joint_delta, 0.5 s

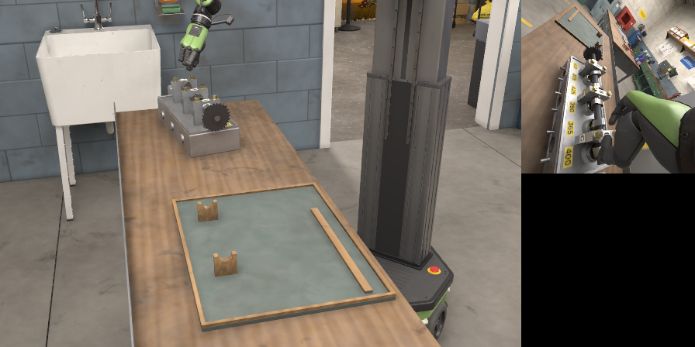R joints -51 100 94 -2 73, 424 -506 1030, 9 -24 -97, 93 38 -1, 11, tips 17 29 106, 18 65 107, 6 43 74, -9 40 66. Torso joints 885. Base. Camera 1840 763 1562, -74 -52 -43, -57 82 -1

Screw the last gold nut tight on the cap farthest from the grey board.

R501502499501502499t500500500i500500500m500500500r500500500 T472 B500500500
